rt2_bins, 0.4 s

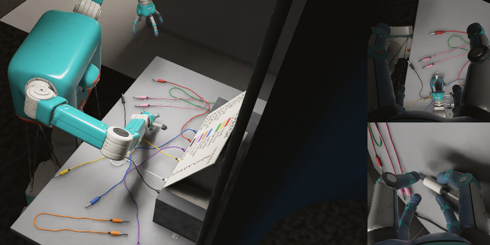R 389 37 23, 6 71 -70, -75 -43 -50, 39, tips 0 -27 123, 25 0 123, 0 25 123, -26 0 123. L 288 353 297, 16 0 -99, 69 71 12, 126, tips 0 73 123, 73 0 123, 0 -73 123, -72 0 123. Base. Camera 590 -1265 1513, -2 67 -74, 98 18 13

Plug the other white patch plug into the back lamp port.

0 127 129 129 128 128 123 226 128 139 128 116 128 128 128 117 128 139 128 128 128 128 128 128 128 128 0 128 128 128 128 128 128 128 128 128 128 128 128 128 128 128
